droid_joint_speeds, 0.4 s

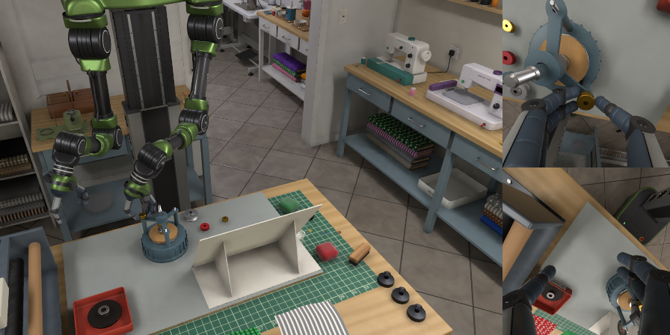R joints 25 0 122 -14 -85 -162, 441 -421 1071, -1 0 -100, -68 73 1, 90, tips 0 -54 146, 12 53 146, -12 53 147. L joints -42 23 80 26 -73 138, 477 -199 1003, -1 1 -100, 12 -99 -1, 22, tips 0 21 145, 12 -18 147, -12 -18 147. Torso joints 779. Base. Camera 1696 -336 1971, -76 35 -55, 42 91 0

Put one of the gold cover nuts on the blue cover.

[0.00, 0.00, 0.00, 0.00, 0.00, 0.00, 0.29, 0.000, 0.000, 0.000, 0.000, 0.000, 0.000, 0.000, 0.000, 0.000, -0.06, -0.04, 0.06, -0.35, 0.14, 0.57, 0.98, 0.000, -0.014, -0.005, 0.000, 0.011, -0.004, 0.000, 0.013, -0.006, 0.000, 0.000, 0.000, 0.000]
